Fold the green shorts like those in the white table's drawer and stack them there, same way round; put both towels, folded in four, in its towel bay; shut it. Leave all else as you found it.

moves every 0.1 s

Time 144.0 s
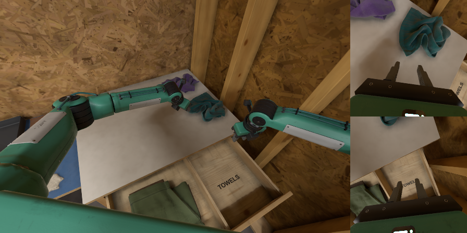C549 R570648348497599517598500520036e643580280 L512658406531587539578500438049e418593335 E509549

hold
hold
L499500500499495497481
L500501500497490494500e502504499
L500502500496488492500
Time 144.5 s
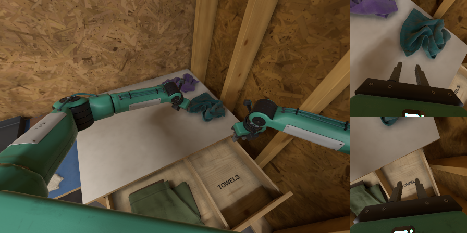C549 R570648348497599517598500520036e643580280 L513659407532586540583495444030e418593335 E509549

L500501500497488492500
L500502500497488493500
L500502499496488493500
L500502499496488493500
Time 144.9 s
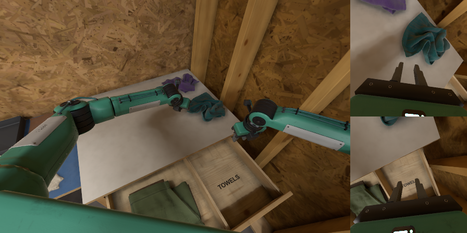C549 R570648348497599517598500520036e643580280 L513660407534584541590482461030e418597333 E509549

L500501500497488492500
L501501500497488492500
L500501500497488493500
L500501500497488493500e502506498
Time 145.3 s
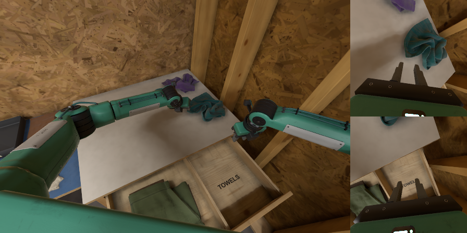C549 R570648348497599517598500520036e643580280 L513661407536582544593470479030e417601331 E509549

L500502500496488493500
L500501501496488493500
L500501500497488492500
L500502499497488492500
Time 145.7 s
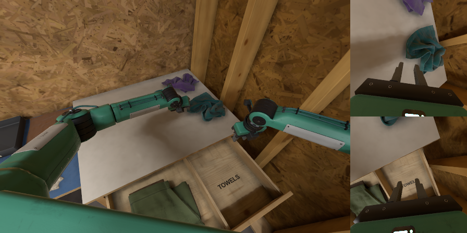C549 R570648348497599517598500520036e643580280 L514662408537581546591459499030e417604329 E509549

L500502500497488493500
L500502500497489493500
L500502500497489493500
L500501500497488492500
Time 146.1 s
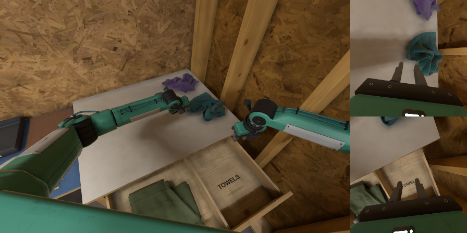C549 R570648348497599517598500520036e643580280 L514663408538579549585449517030e418608327 E509549

L500501500497488492500
L500501500497488493500e505506497
L499502500496488493500
L499502500496488493500
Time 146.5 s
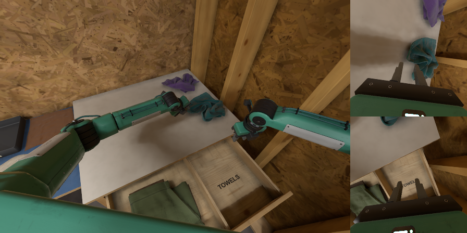C549 R570648348497599517598500520036e643580280 L514664409537577551573441535030e419612325 E509549

L499502500497488493500
L500502500497488492500
L500501501497488492500
L500501500497488493500
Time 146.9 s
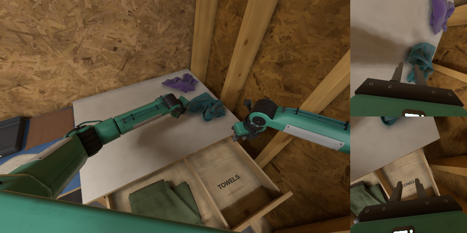C549 R570648348497599517598500520036e643580280 L515666409537576554558436550030e421616322 E509549

L499501500497488493500
L499502500497488493500
L499502500497489493500e506505497
L500500500498493495500
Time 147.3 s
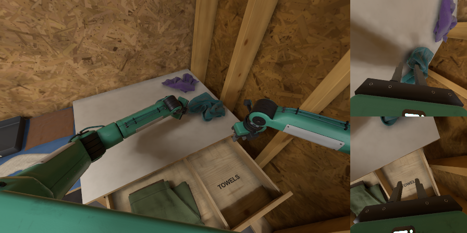C549 R570648348497599517598500520036e643580280 L515667410535575557541433563030e423620320 E509549

hold
hold
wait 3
L498499499
hold
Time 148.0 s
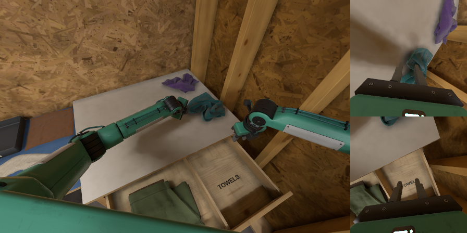C549 R570648348497599517598500520036e643580280 L514667410535574557538433564030e423620319 E509549

hold
hold
L502504502
L504509506
L505510508
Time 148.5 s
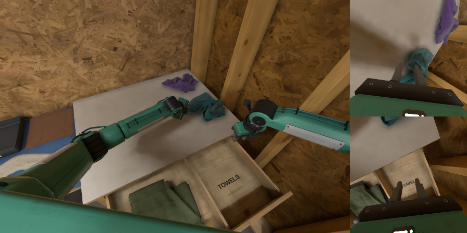C549 R570648348497599517598500520036e643580280 L516669412535574557538433564030e425621320 E509549

L504510509
L504510508
L504510508
L505510508
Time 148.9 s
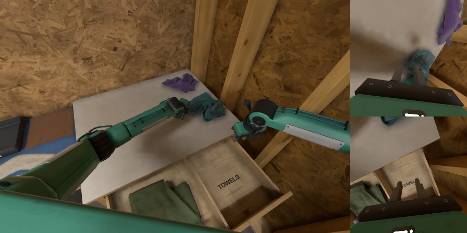C549 R570648348497599517598500520036e643580280 L518674416535574557538433564030e431620320 E509549

L504509507
L502505504
hold
hold
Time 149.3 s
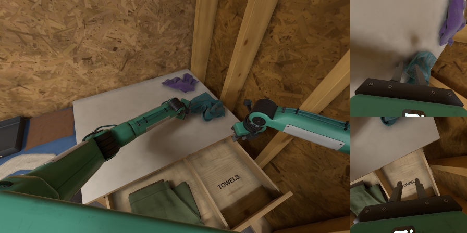C549 R570648348497599517598500520036e643580280 L519677418535574557538433564030e435620321 E509549

hold
L499499499500500500470
hold
hold
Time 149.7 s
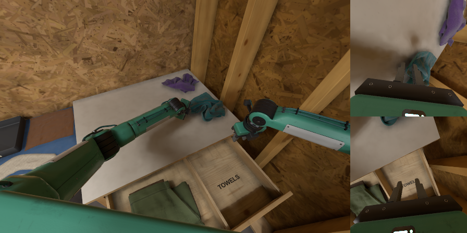C549 R570648348497599517598500520036e643580280 L519677418535574557538433564009e435620321 E509549

hold
hold
hold
L497496493502506502500
L494494488504512503500
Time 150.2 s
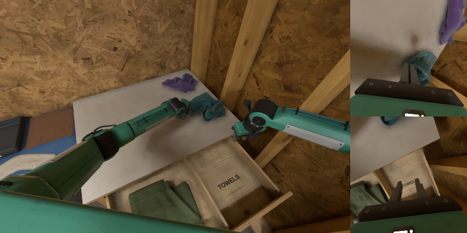C549 R570648348497599517598500520036e643580280 L519677417536574557542433561003e433620321 E509549

L492494487504514503500
L493494488504514503500e480492504
L493493487504515503500
L493493487504515504500
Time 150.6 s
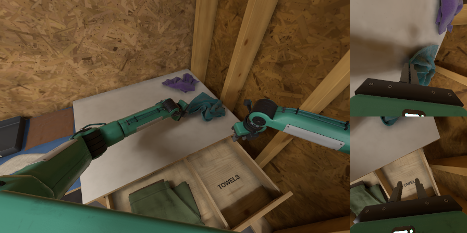C549 R570648348497599517598500520036e643580280 L516674412544573553557432547003e423618322 E509549

L494494487504514504500
L493494487505514503500
L493494487505514503500
L493493487504514503500
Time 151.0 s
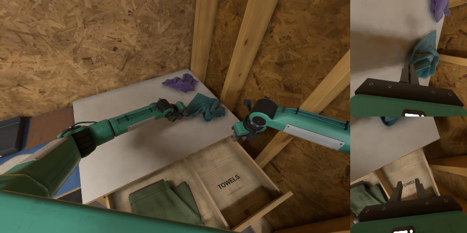C549 R570648348497599517598500520036e643580280 L513672407551572548569433528003e415615322 E509549

L493493487504514504500
L493494486504515504500
L494494486504515503500
L493494487504514503500
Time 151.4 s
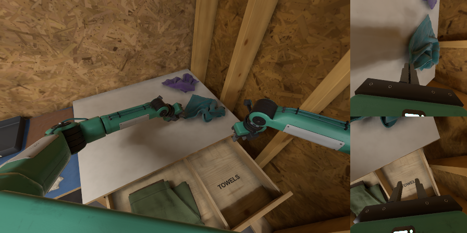C549 R570648348497599517598500520036e643580280 L510669401556572540576436508003e407610322 E509549

L493494486504514503500e489488504
L493494487504514504500
L493494487504514504500
L493495486504514503500
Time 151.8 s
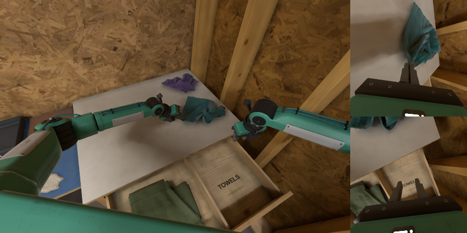C549 R570648348497599517598500520036e643580280 L508667396560573533580441488002e402606323 E509549

L493494486505514503500
L493494487505513503500
L496496491502509502500
hold
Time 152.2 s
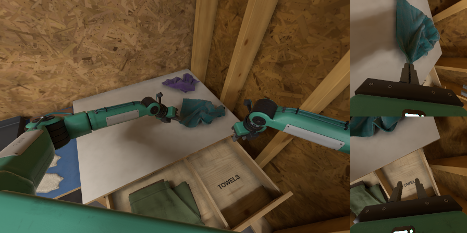C549 R570648348497599517598500520036e643580280 L505666391562574526578445471002e398603323 E509549

L500499499
hold
L500499499501500500500
B500500508
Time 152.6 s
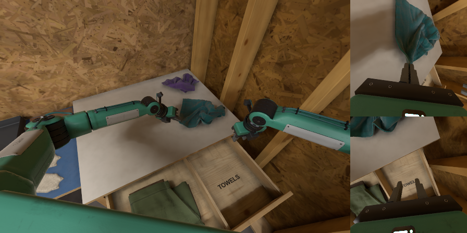C549 R570648348497599517598500520036e643580280 L505666391562574525578445470002e398603322 E509549

B500500521
B501499535
B501499548
B501499558
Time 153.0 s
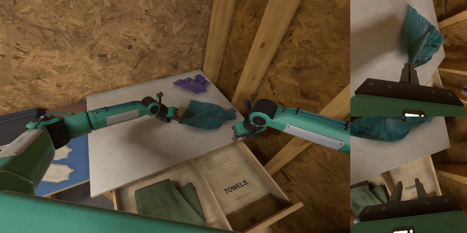C549 R570648348496598517598500520036e643580280 L505666391562574526578445470002e398603323 E509549

B501498564
B501498569
B501499571
B501499568
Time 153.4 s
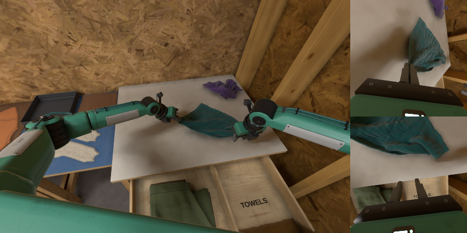C549 R570648348497599517598500520036e643580280 L505666391562574526578445470002e398603322 E509549

B501499561
B501499553
B501499543
B500499529
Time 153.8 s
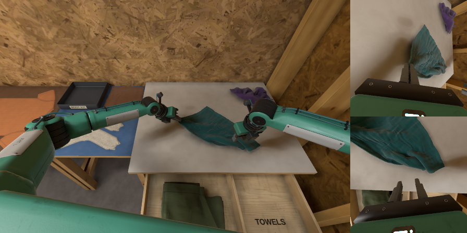C549 R570648348497599517598500520036e644580280 L505666391562574526578445470002e398603322 E509549

B500500513
hold
hold
hold
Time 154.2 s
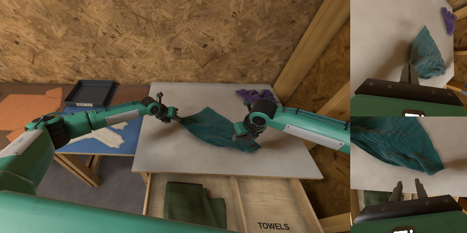C549 R570648348497599517598500520036e643580280 L505666391562574526578445470002e398603323 E509549

hold
hold
E489500
E468500
E448500
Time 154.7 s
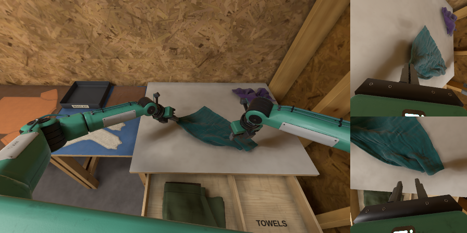C549 R565648351496599517597500525036e641580286 L498666391561574528579445473002e394603318 E506549

E444500
E459500
hold
hold
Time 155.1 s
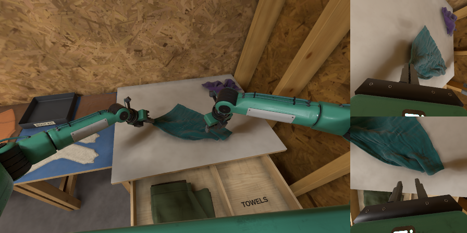C549 R540648361493599516590500543036e628580313 L467666387554574540583445489002e379603295 E495549

hold
hold
hold
hold
L498499488
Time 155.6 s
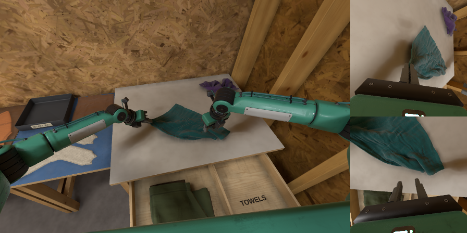C549 R539648362493599515590500544036e627580314 L465666387554574540583445490002e379603294 E494549

L497499478499500500500
L496498474
L495498475498500501500
L496499475
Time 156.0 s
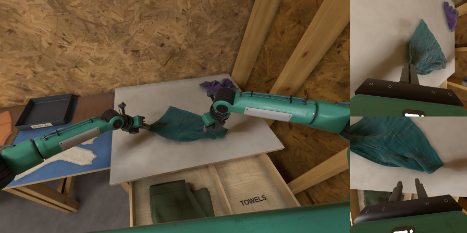C549 R539648362493599516590500544036e627580314 L464665376553575539584446491002e373603289 E494549

L497500475
L496500475499500500500
L496499475498500500500e489496490
L496499474
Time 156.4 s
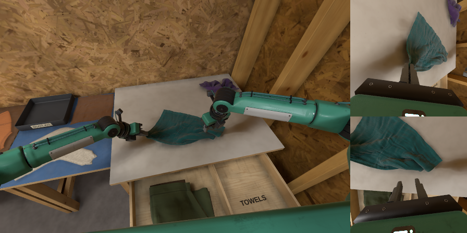C549 R539648362493599515590500544036e627580314 L462666365553576537584446492002e368602283 E494549

L496499475498500501500
L496499475
L496498476
L496499475498500500500
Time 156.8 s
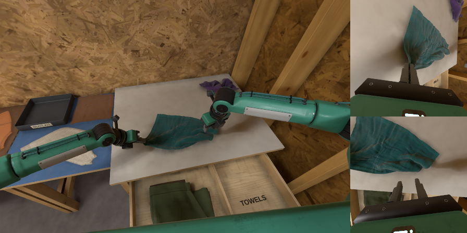C549 R539648362493599515590500544036e627580314 L460666354552577536584446493002e363602277 E494549

L496499475
L496499475499500501500
L496500475499500501500
L496499475498500500500
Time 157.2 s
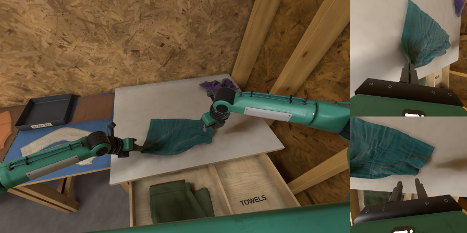C549 R539648362493599515590500544036e627580314 L459666344552578534584447494002e359601271 E494549

L497499477
L498500486e496496496
hold
L500499499
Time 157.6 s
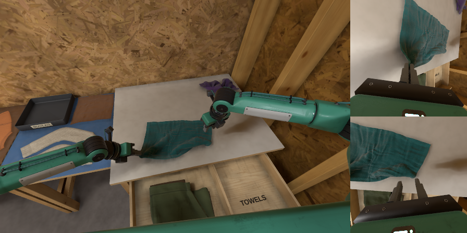C549 R539648362493599516590500544036e627580314 L458666339552578533584446495002e356600268 E494549

hold
R498499500500500500505
R485502505502503500500
R472504511504505501500
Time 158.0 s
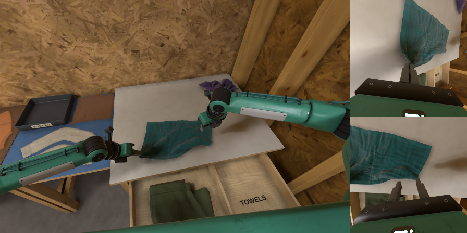C549 R534649364493598517591499541041e624581316 L458666339552579533584446495002e356600268 E494549

R466506513505506501500
R466506514505507501500
R467505514505507501500
R467505513505506501500e469508516
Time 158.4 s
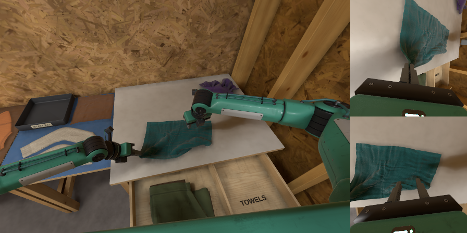C549 R520652370494597525595498532041e612586323 L458666339552579533584446495002e356600267 E494549

R467505513505506502500e468507515
R467505514505506502500 L500499499
R467506513505506501500
R467505513505506501500
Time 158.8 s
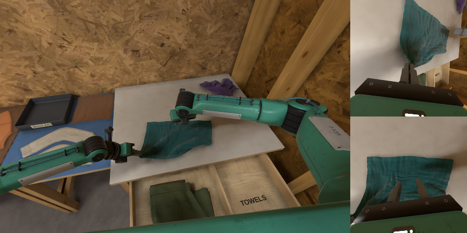C549 R505655377495595532597498523041e597590329 L458666339552579533584446495002e356600267 E494549

R467504513505506501500
R467505513505506501500
R467505513505506501500e463505507
R468505513505507502500e463504506
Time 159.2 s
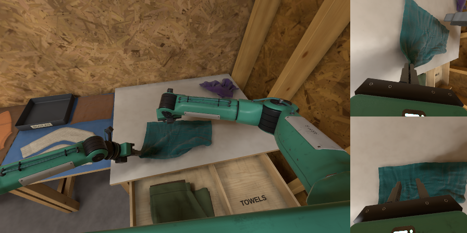C549 R490657383497592539599498513041e582594332 L458666339552578533584446495002e357600267 E494549

R468505513505507502500
R468505513505506501500
R468504514505506501500
R470505513505505501500
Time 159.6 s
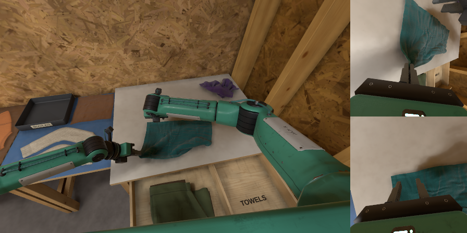C549 R475660390500589545600499502041e565596333 L458666339552578533584446495002e357600267 E494549

R478509510503503501500
R486513507
R490515506
R490516505e480504496
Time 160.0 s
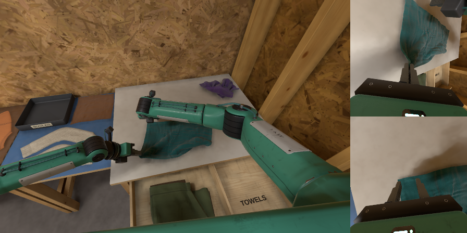C549 R468667393500589547600500500041e553599332 L458666339552578533584446495002e357600267 E494549

R490516505e479503496
R490515506
R490515506
R490514505
